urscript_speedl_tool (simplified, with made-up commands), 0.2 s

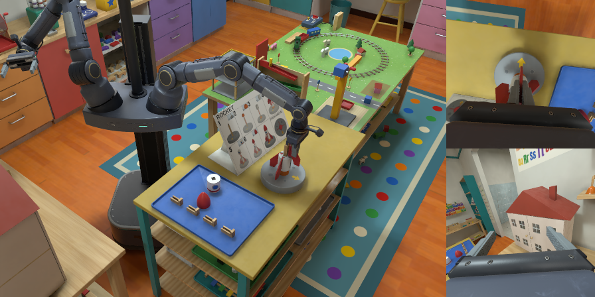R -858 898 1533, 13 7 -99, -99 10 -13, 110. L 309 1154 1319, 0 100 0, -58 0 -81, 5. Base. Camera 1328, 0 65 76, 100 0 0

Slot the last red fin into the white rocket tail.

right: speedl(in_tool([0.000, 0.000, 0.000, 0.00, 0.00, 0.00]), a=5)
right: rq_move(0)
left: speedl(in_tool([0.003, 0.000, 0.034, 0.00, 0.00, 0.00]), a=5)
left: rq_move(255)
set_base([0.000, 0.000, 0.00])
